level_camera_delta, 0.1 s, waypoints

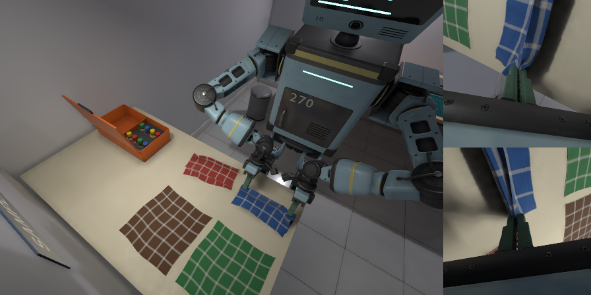R 150 772 471, -27 88 -39, -47 -48 -74, 4. L 325 771 355, -26 88 -39, 48 47 74, 2. Base. Camera 831, 4 74 67, 100 -6 0

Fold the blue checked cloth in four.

R512510517499500501502 L511510518498500501498 B500500500
